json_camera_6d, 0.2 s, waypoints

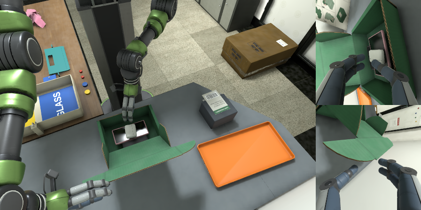R -153 239 543, 79 3 61, 49 -63 -60, 47, tips 0 -33 146, 12 31 146, -12 31 146. L -119 52 831, -9 99 6, 7 -6 100, 14, tips 0 16 145, 12 -16 147, -12 -15 146. Base. Camera 821, 0 -55 -84
{"right": {"position": [-0.153, 0.239, 0.543], "rotation": [-0.370, -0.775, 0.513, 0.490, -0.632, -0.601], "gripper": 0.047, "thumb": [0.000, -0.033, 0.146], "index": [0.012, 0.031, 0.146], "middle": [-0.012, 0.031, 0.146]}, "left": {"position": [-0.119, 0.052, 0.831], "rotation": [-0.994, -0.091, 0.064, 0.069, -0.055, 0.996], "gripper": 0.014, "thumb": [0.000, 0.016, 0.145], "index": [0.012, -0.016, 0.147], "middle": [-0.012, -0.015, 0.146]}, "base": [0.000, 0.000, 0.000]}

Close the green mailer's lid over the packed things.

{"right": {"position": [-0.093, 0.219, 0.556], "rotation": [-0.434, -0.752, 0.497, 0.475, -0.659, -0.583], "gripper": 0.047, "thumb": [0.000, -0.033, 0.146], "index": [0.012, 0.031, 0.146], "middle": [-0.012, 0.031, 0.146]}, "left": {"position": [-0.118, 0.059, 0.843], "rotation": [-0.995, -0.086, 0.060, 0.061, -0.013, 0.998], "gripper": 0.029, "thumb": [0.000, 0.030, 0.147], "index": [0.012, -0.015, 0.147], "middle": [-0.012, -0.015, 0.146]}, "base": [0.000, 0.000, 0.000]}
